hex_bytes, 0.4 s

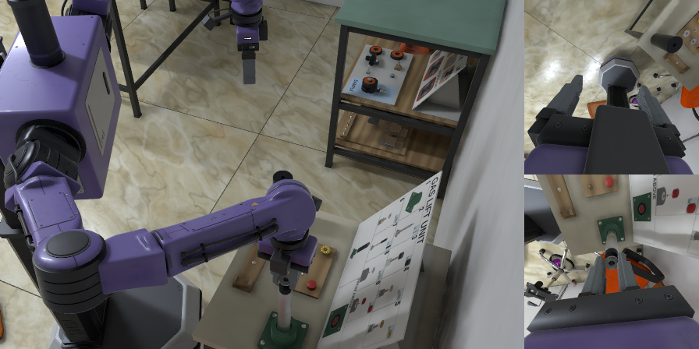R 37 865 546, 0 100 0, 93 0 -38, 23. L -40 756 1071, 0 100 0, 6 0 -100, 94. Base. Camera 1106, -1 73 69, 100 1 0

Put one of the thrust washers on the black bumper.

800802873800800800FF3800800800800800800000800800800
